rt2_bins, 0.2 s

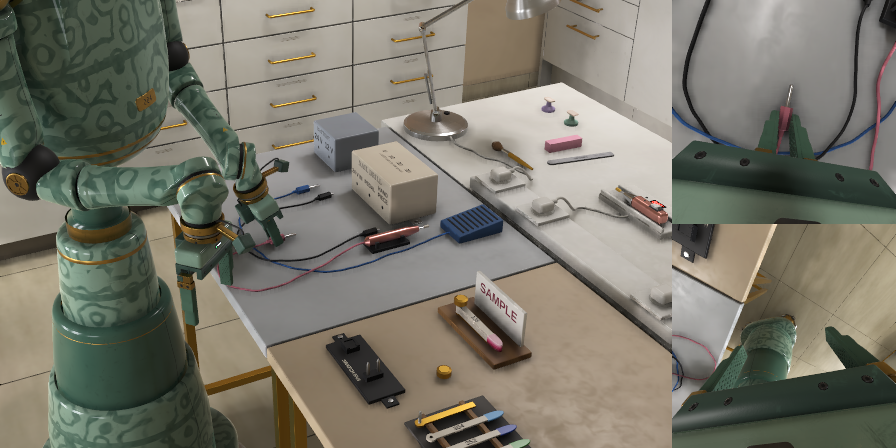R 357 -205 159, 0 0 -100, 0 -100 0, 110. L 275 216 16, 22 25 -94, 77 -63 1, 15. Base. Camera 1019 -1300 1044, -32 80 -51, 93 37 -1

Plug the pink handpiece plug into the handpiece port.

0 128 128 128 128 128 128 0 133 132 134 128 128 126 255 128 128 128
